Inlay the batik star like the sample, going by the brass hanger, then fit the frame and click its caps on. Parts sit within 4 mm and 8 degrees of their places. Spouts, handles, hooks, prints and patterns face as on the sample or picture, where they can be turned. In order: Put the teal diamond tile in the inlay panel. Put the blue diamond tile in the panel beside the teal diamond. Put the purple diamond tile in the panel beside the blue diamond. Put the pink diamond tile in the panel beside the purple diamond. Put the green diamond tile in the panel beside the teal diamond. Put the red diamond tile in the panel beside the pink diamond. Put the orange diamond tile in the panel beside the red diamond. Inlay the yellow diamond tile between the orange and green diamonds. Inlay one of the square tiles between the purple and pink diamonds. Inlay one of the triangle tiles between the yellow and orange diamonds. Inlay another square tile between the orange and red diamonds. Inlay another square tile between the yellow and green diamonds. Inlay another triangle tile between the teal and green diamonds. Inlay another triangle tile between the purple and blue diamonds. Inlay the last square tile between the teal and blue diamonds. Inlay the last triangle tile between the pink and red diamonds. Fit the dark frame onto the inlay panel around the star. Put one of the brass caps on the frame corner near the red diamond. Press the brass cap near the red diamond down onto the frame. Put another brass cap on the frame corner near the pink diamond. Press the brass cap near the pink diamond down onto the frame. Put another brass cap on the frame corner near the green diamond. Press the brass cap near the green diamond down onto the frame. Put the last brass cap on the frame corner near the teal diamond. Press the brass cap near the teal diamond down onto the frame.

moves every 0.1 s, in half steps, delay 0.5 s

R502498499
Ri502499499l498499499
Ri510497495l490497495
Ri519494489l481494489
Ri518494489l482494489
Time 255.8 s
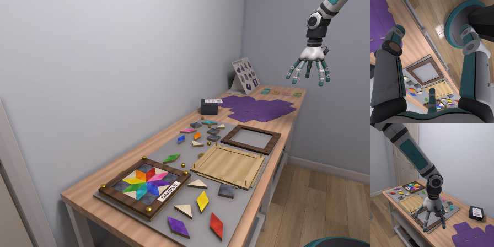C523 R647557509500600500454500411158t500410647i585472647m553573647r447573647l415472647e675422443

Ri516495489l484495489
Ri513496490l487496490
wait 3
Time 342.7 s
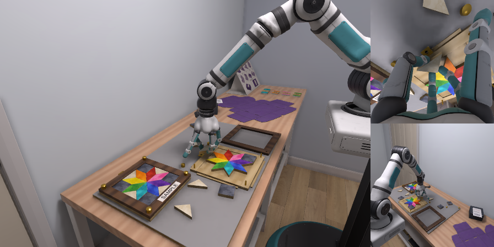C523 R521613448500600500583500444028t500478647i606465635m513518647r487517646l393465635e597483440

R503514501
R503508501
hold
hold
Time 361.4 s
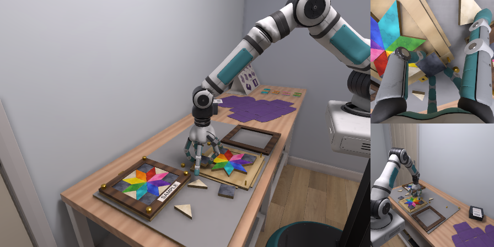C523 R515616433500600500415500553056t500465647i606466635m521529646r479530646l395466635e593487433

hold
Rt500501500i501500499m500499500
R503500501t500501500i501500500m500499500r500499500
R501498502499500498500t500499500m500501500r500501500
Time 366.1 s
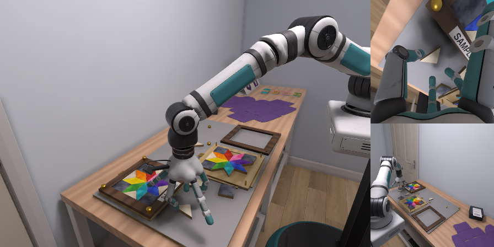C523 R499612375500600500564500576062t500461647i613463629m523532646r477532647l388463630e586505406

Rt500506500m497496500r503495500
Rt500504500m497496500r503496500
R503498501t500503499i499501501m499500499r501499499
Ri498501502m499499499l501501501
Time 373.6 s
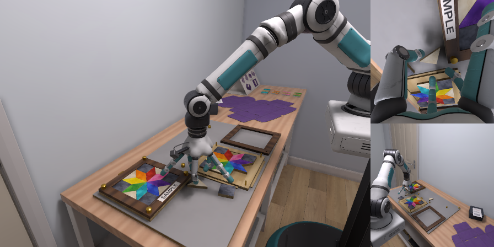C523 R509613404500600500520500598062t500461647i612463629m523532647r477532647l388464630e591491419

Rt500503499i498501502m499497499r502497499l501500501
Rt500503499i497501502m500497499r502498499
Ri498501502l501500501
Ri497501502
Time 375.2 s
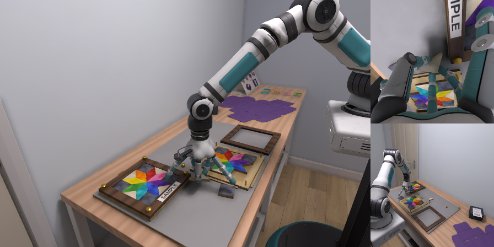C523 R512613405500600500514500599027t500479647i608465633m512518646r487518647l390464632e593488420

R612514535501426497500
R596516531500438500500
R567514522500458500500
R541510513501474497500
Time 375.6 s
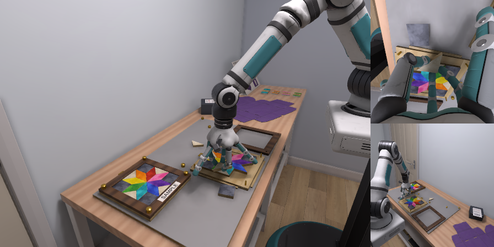C523 R534608412499600499465500594027t500479647i608465633m512518646r487518647l390464632e607474424

R519506505501488497500
hold
hold
hold
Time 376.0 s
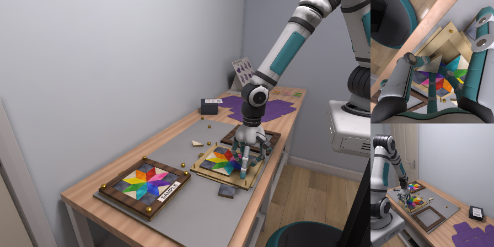C523 R558611420499600500421500562027t500479647i608465633m512518646r487518647l390464632e618466427

R504508502
R504516502
R503520501500502500500
R503518501
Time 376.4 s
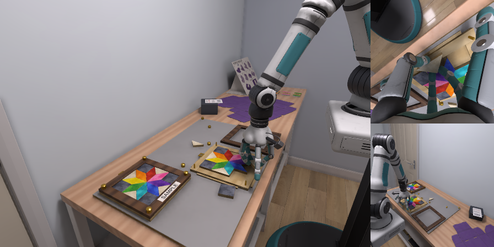C523 R564613421500600500415500552027t500479647i607465633m512518646r487518647l390464632e620465428

R503514501
R501508502
R501502502
hold
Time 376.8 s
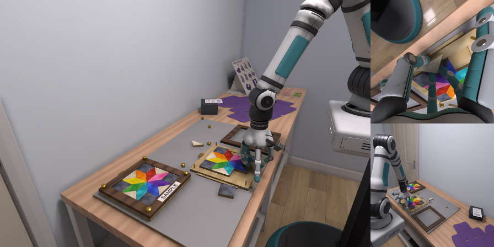C523 R564615421500600500415500552027t500479647i607465633m512518646r487518647l390464632e618466428

hold
R503500501t500501500m499500500r500499500
Rt500501500m500499500r500499500
R503498501501500502500t500499500m500501500r500501500
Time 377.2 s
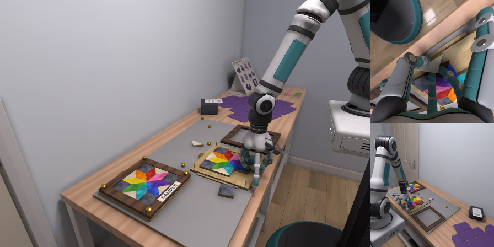C523 R564618422500600500415500553027t500479647i607465633m512518646r487518647l390464632e615468427

R503496501503500505500m501501500r500501500
R504494500507500512500t500498500r499501500
R503492501510500517500m501501500r499502500
R495492503509500515500t500497500i501500500m502502500r499502500
R486496508505502509500i503499498m501501500l499500499
R479498515502500503500i504499497m501500500l498500498
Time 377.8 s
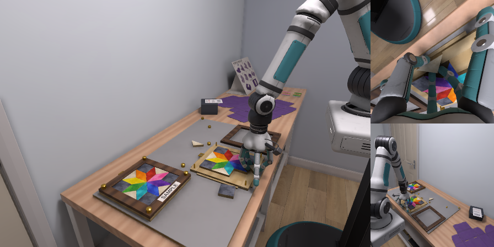C523 R564619422500600500415500553028t500478647i607465633m512519647r487518647l390464632e615468427

R475498517i503499497
R481498514l497499497
R489498509
R496498505
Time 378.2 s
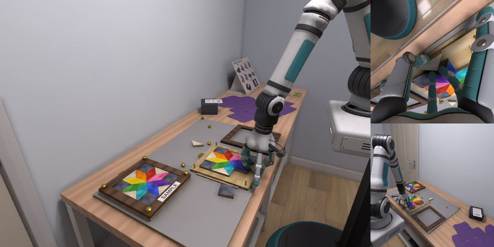C523 R563617422490599506416488552032t500476647i608465633m513520647r486520647l390464632e618466426

R499496503i501500499l496499496
R503488501
R506480499
R506474499497500495500
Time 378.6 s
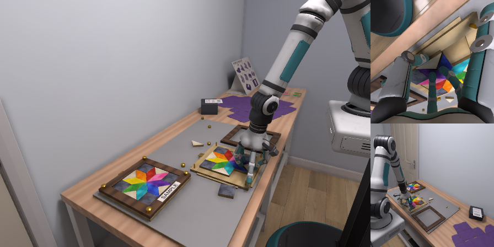C523 R558617425489599507416487552034t500474647i611464630m514520647r486520647l390465632e616467427

R503472501493500493500
R501482502494500494500
hold
hold
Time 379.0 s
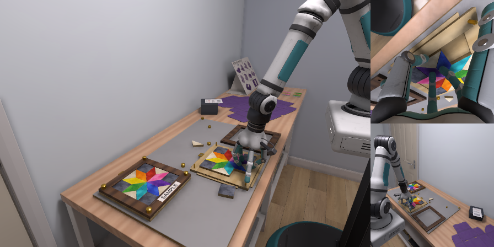C523 R557616425489599507416486552034t500474647i612464629m514520647r486520647l389464631e617467427

R494494490499498498500m501501500r499501499
R481492476498496497500t500496499m503504500r497504499
R464490456496492493500t500492500m505506500r495506500
R449488440495488491500t500489499m507509500r493508500
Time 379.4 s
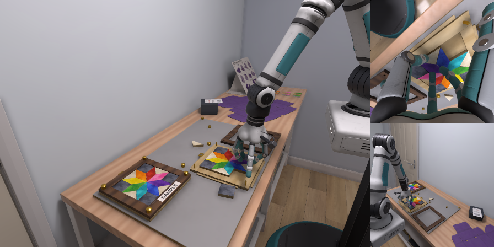C523 R558612425492600504415491553034t500474647i613464629m514520647r486521647l389464631e620465428

R437490424496484493500t500489500m507509500r493509500
R430496416497482495500t500489500m507510500r493510500
R435502420498484497500t500489500m507510500r493510500
R445506433498486501500t500488500m507510500r493510500
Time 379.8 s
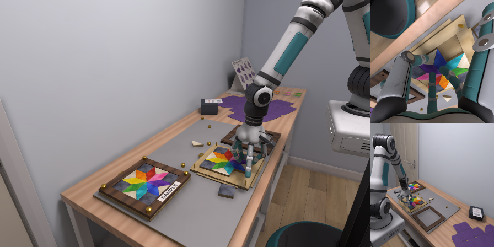C523 R556611423494600503415493552036t500474647i613464629m515521646r485521646l389464631e619466427

R465506454498490501500t500490500m507509500r493509500
R482504474
R491502489498498501500
hold
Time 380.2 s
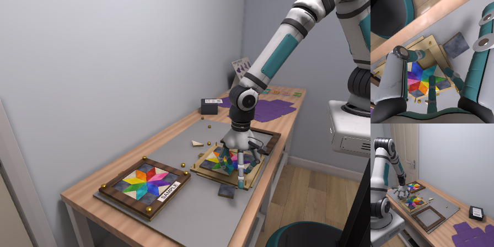C523 R542610406500600500409500541061t500461647i613464629m522531646r478531646l389464631e610472421

hold
hold
R504516502501500502500t500504500m498497500r502497500l498499498
R505532501t500507500m496494500r504494500
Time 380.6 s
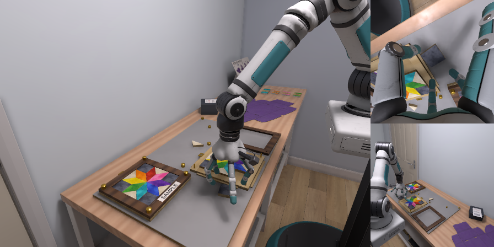C523 R533611395501600500406501535086t500449647i613464629m530541647r470541646l389464631e604478416

R504540500t500510500m494492500r506492500
R503536501t500511500m493491500r507491500
R504524502t500512500m493490500r507491500
R504512502t500511500m493490500r507491500
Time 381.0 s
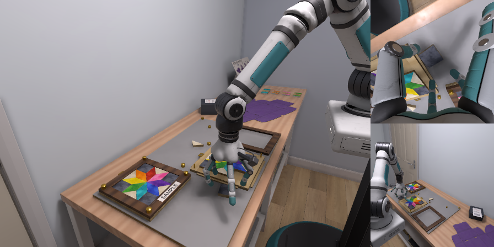C523 R532611395500600499406501534089t500448647i613464629m531542646r469542646l389464631e603478416

R503504501t500503499i499500501m499498499r501498499l499500499
Rt500501500i500499500m499500500r500499500l498499498
Rt500503499i499500501m499498499r501499499l499500499
Ri497501503l501500500
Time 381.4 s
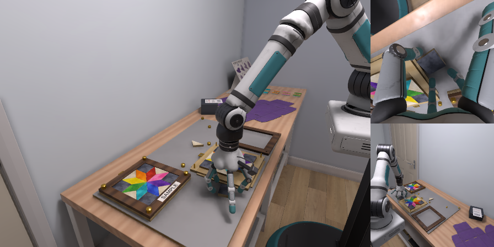C523 R533620395500600500406500534071t500457647i613464629m526536647r474536647l389464631e600482414

Ri495502504l502501502
Ri495502504r501498500l504501503
R501496502i496501503l505501504
R501484502i498501502l504501503
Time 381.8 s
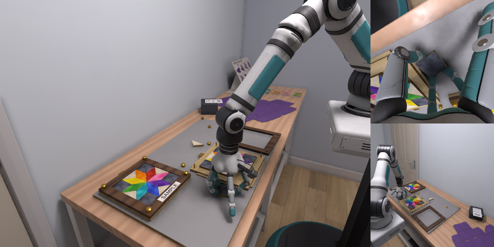C523 R533622395500600500406500534057t500464647i613463629m522530646r478530646l388464630e599483414

R503470501500498500500l504501503
R507456503500492500500
R509446506500482500500
R514452515500462500500
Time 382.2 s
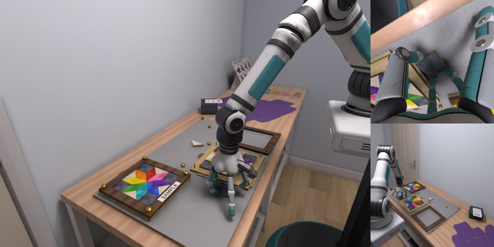C523 R533622395500600500406500534056t500465647i607465633m521530646r479530646l390464631e599483414

R520464521500442500500
R523480526500426500500
R525492529500416500500
R528502530500410500500
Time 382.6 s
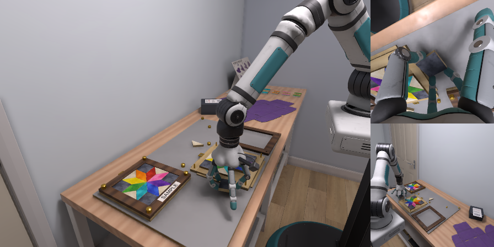C523 R533614395500600500404500530056t500465647i606466635m521529646r479530647l394465635e602480415

R528508530500412500500
R526512527500420500500
R522514524500432500500
R517514516502452499500
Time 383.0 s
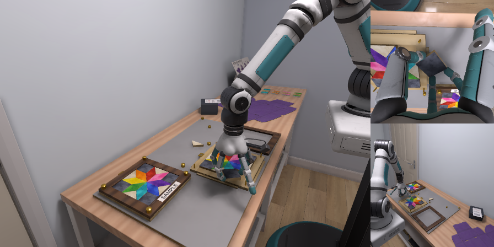C523 R537608400500600500402500483056t500465647i606466635m521529646r479530647l394465635e608474418

R511510510502472499500
R508504505500488500500
R504500502
Ri499500500m498499500r500497499
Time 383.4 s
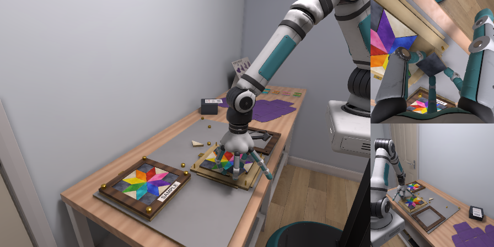C523 R542611406500600499431500428056t500465647i606466635m521529646r479530647l394465635e610472421

hold
hold
R503506501
R504516502
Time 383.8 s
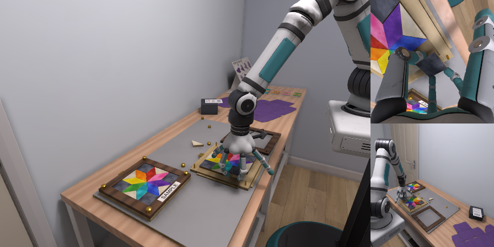C523 R544613408500600500446500416056t500465647i606466635m521529646r479530647l394465635e609472422

R503520501
R503520501
R503514501m500498499r502499499
R503508501
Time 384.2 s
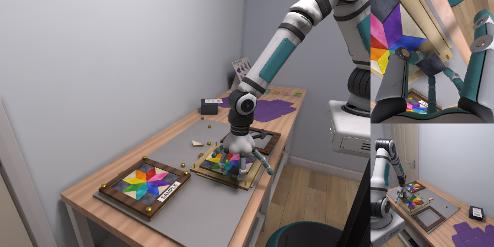C523 R544613408500600500446500416056t500465647i605466635m520530647r478529646l394465635e609473422

R503502501499498503500
hold
R503496501500500500500
hold
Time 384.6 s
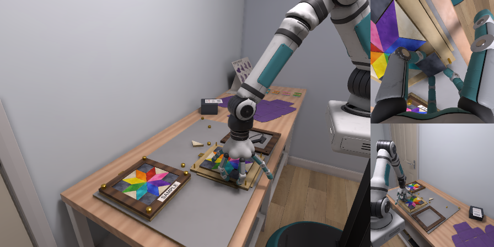C523 R544618408500600500446500416056t500465647i605466635m520530647r478529646l394465635e606475421

R501498502
Rt500502499r500498500
R503500501t500501500m500499500r500499500
Rt500499500m500501500r500501500
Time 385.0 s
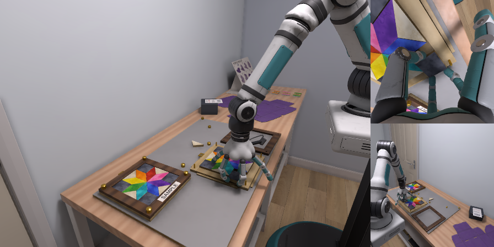C523 R544618408499600500446499416056t500465647i605466635m521530646r479530646l394465635e606475421

R503498501502500499500m501501500r500501500
R503496501503500498500t500499500m501501500r499501500
R502494499510498494500t500499500m501501500r499501500
R502490499517498490500t500498500m501501500r499502500
R503490505515500491500t500497500i503499498r499501500l498499498
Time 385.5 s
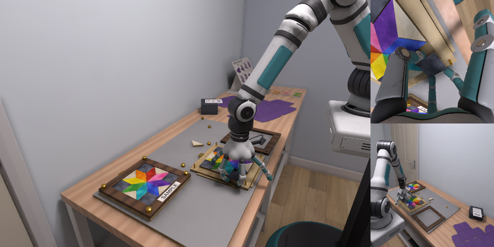C523 R544619408500600500446500416056t500465647i605466635m521530646r478530646l394465635e606475421

R508494514509500495500i505498496l496499497
R513496518503500498500i505498496l494498496
R514498519i505499496l495499496
R510498517
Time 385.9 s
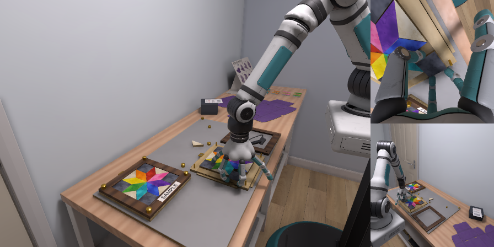C523 R544618408502600504447504415059t500464647i605466635m522531646r478531646l394465635e605476420

R507498512i503499498l499500499
R506498506l496499497
R504496502l496499496
R502488499l498499498
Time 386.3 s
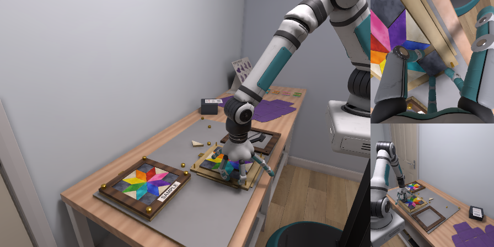C523 R545617410507599511447513416062t500461647i609464632m523532646r477532646l390464632e605476419

R501480497
R502474499495500503500
R503472501490500506500
R501480502
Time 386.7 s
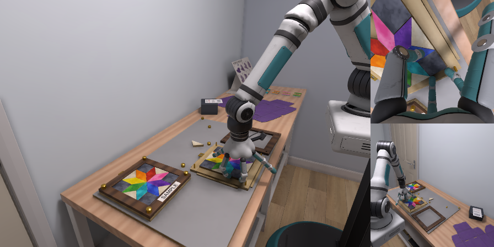C523 R547617413507599511447513416062t500461647i613463629m523532646r477532646l390464632e605476420

hold
hold
hold
R497494514497502502500
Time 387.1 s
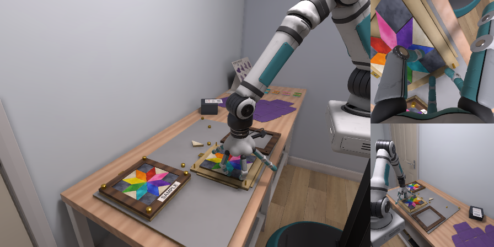C523 R547614413506599510447512416062t500461647i613463629m523532646r477532646l387463629e608474421

R486490532495502503500
R473486559493502504500
R458484582493504507500
R448486599494506506500
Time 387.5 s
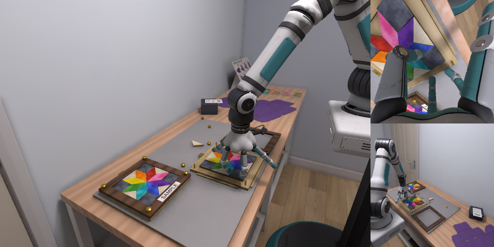C523 R546612413505600507447508416062t500461647i613463629m523532646r477532646l387463629e609472422

R441488611495506503500
R439494615498506501500
R439498615501506502500
R439502615501506502500
